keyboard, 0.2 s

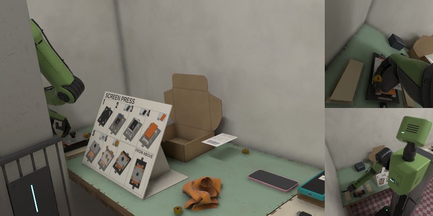R -531 479 1481, -3 100 -1, 93 3 37, 18, tips 14 31 124, 23 64 125, 6 64 124, -10 42 56. Base. Camera 528, -3 26 97, 99 10 0

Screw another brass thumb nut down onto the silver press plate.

> d1 k2 q11 j2 x14 thumb 1 -11 3 index 0 2 1 middle 0 1 1 ring 0 -1 1
